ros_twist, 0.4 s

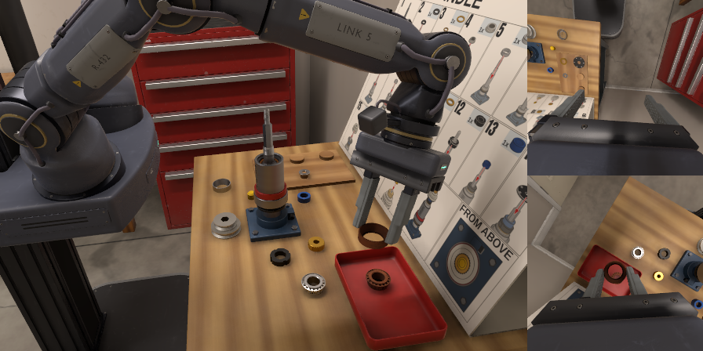R 532 -430 135, -30 -21 -93, -58 81 1, 41. L 452 184 342, 0 0 -100, 0 100 0, 110. Base. Camera 337 -831 481, 9 85 -52, 99 -14 -5

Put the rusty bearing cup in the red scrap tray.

right_twist: {linear: {x: 0.051, y: -0.088, z: -0.161}, angular: {x: 0.01, y: -0.01, z: 0.49}}
right_gripper: {position: 0.031}
left_twist: {linear: {x: 0.000, y: -0.001, z: 0.000}, angular: {x: 0.00, y: 0.00, z: 0.00}}
left_gripper: {position: 0.110}
cmd_vel: {linear: {x: 0.000, y: 0.000}, angular: {z: 0.000}}
